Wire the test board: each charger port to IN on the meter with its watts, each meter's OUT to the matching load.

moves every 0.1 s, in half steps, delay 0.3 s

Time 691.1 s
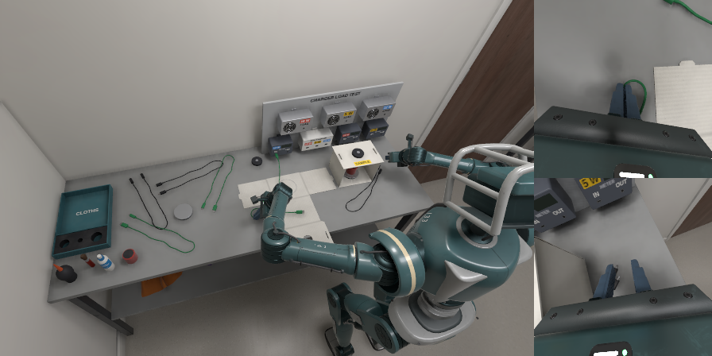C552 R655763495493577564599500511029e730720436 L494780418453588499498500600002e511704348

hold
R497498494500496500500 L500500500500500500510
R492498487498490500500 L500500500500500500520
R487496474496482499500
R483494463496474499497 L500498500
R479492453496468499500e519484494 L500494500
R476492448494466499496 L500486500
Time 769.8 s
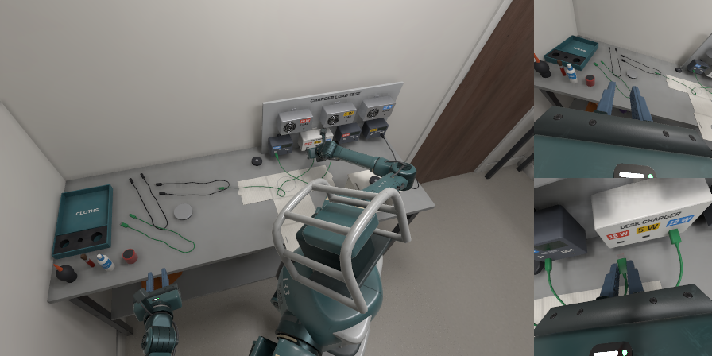C552 R559765499481577561596500529015e624704418 L425715331467538587594500535027e462683211

R496510521
R495508519
R497504517
R497500515
R496500513
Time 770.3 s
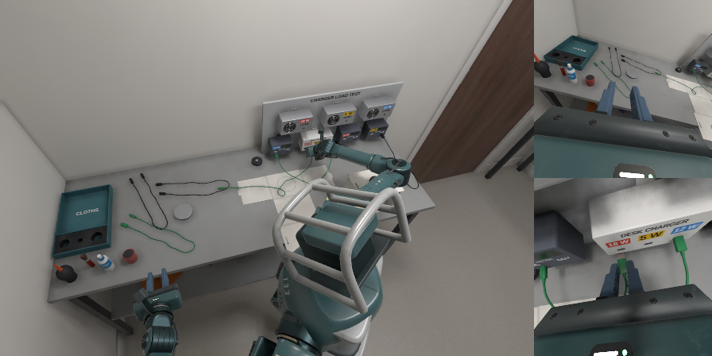C552 R558768505481577561596500529015e620704422 L425715331467538587594500535027e462683211

R496500511
hold
R497500507502500500500
hold
hold
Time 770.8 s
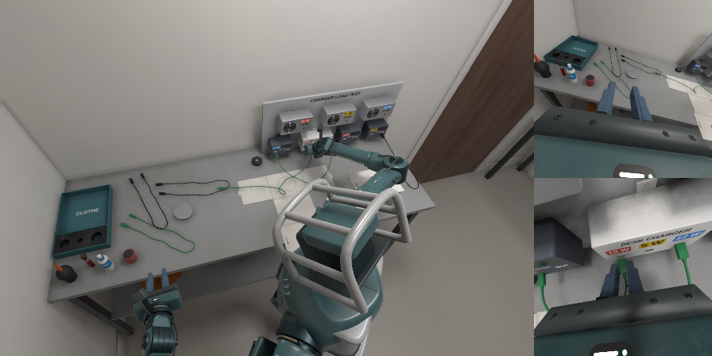C552 R558768507482577561596500528015e619703424 L425715331467538587594500535027e462683211

R496500511
R495500517
R494500521e490506510
R493498526
R492498524
